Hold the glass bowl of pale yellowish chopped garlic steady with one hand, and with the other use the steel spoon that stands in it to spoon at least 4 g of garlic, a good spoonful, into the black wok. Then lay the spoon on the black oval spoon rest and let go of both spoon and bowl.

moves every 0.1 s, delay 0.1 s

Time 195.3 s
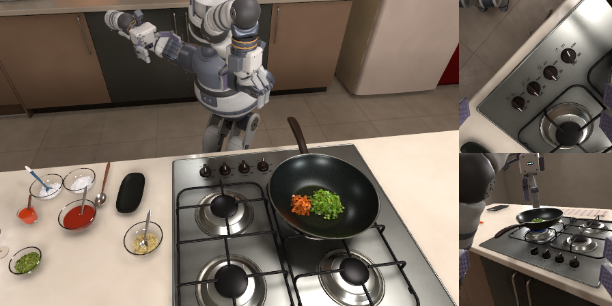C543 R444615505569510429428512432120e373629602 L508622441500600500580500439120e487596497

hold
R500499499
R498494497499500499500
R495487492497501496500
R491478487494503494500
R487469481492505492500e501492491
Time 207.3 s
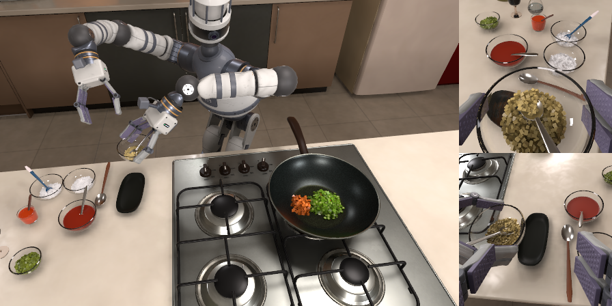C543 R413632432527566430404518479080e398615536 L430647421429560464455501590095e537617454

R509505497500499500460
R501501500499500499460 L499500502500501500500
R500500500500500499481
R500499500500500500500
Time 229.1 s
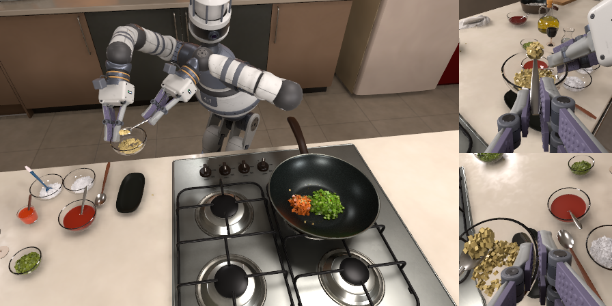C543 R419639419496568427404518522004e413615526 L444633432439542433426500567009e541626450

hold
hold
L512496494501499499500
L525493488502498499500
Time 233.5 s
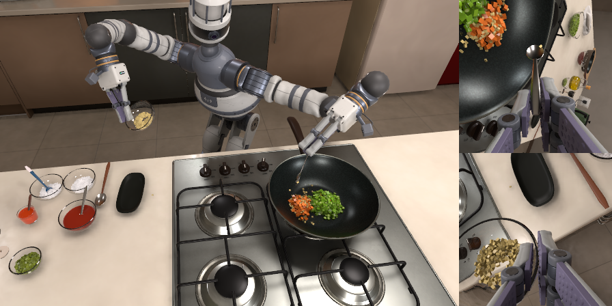C543 R421641449528588462417542536004e403614533 L549634404429554454461416462009e587656475

R503502525512499491500 L478479507482519477500
R502501509505500496500 L478479507482519477500
L475480507482518477500
R499500497499500501500 L471482506483517477500
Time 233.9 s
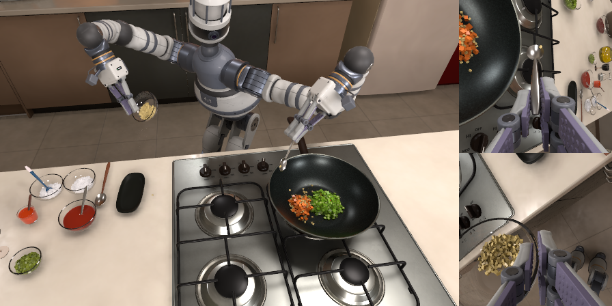C543 R422642458539589475422546542004e399615535 L538624407439566457425433503009e579644466

R498499481492500507500 L461487505484516478500
R496497463484500514500 L451492503485515479500
R496496448478500520500 L442497502486513481500
R495494441474500523500 L435500503487513482500
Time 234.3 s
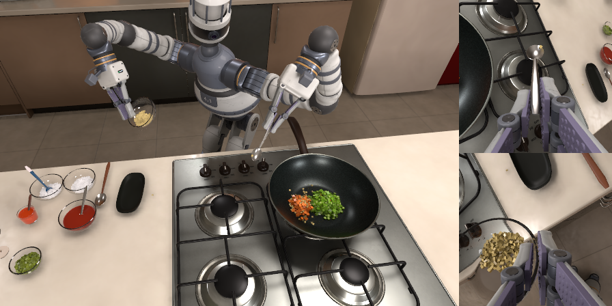C543 R421641445524588459414539534004e405614532 L519620409452574453413464532009e570636460

R495494438472501524500 L433501504488512482500
R495493442472500524500 L434501505489512483500
R497493456475500521500 L435501509491511485500e458480486
R499493473479500518500 L437501515494510488500
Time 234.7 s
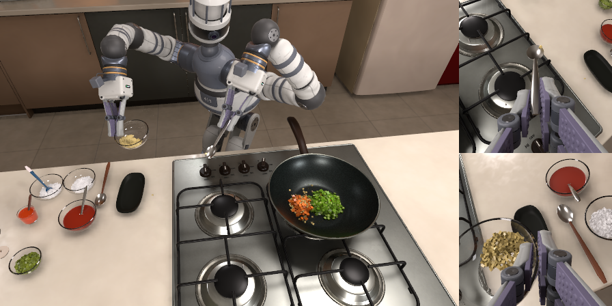C543 R419639422496571430405519524004e412614528 L491621411463577448414493550009e555627454

R500495489487499510500 L441500524499509491500
L444499531503508494500
R499499500 L445499534506507495500
R500500500500500500500 L447499535507507496500
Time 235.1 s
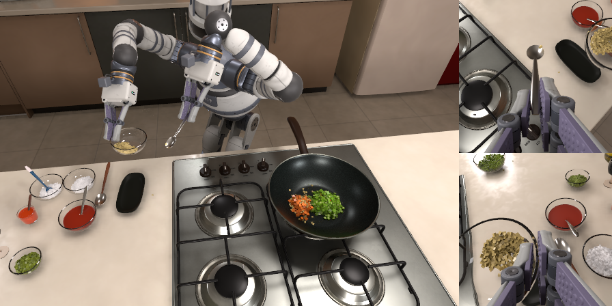C543 R419638419491562422403513521004e411612530 L470621421467581453419501559009e541620453

R500499500498500502500 L446499536507507496500
R500498500497500503500 L450499533507507496500e456482513
L468500521e472488510
R501500500499500500500 L488500508e492494505
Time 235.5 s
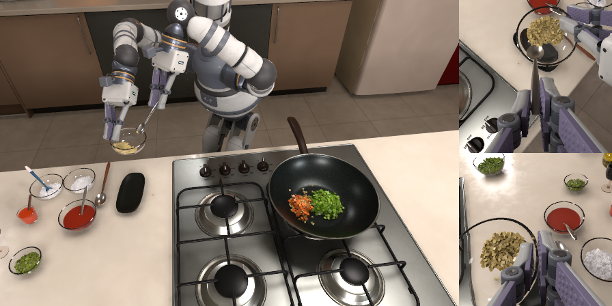C543 R419638419489560421403511521004e411611530 L449620435469588464425501567009e521612456

Le501499500
hold
L500500500
hold
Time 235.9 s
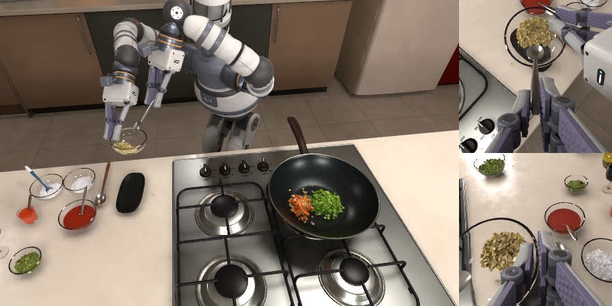C543 R419638419489560420403511521004e411611531 L448620436468588464426500567009e519611457

hold
hold
hold
hold
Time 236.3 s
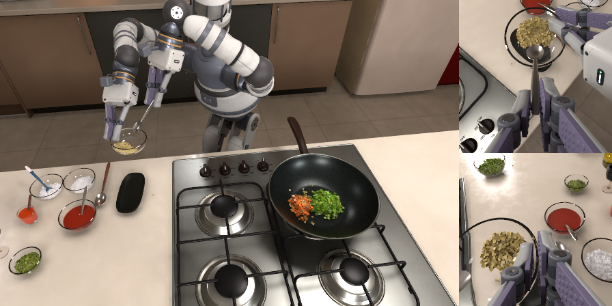C543 R419638419489560420403511521004e411611530 L448620436468588464426500567009e519611457

hold
hold
L497505497505500495500
L494510494510501491500
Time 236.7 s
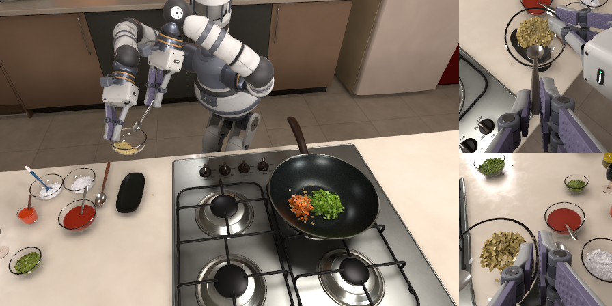C543 R419638419489560420403511521004e411611531 L448621435470590467426500567009e518611458

L493513493509501491500
L495512494506500494500
L497510496503499496500e492499503
L497508496e498498502
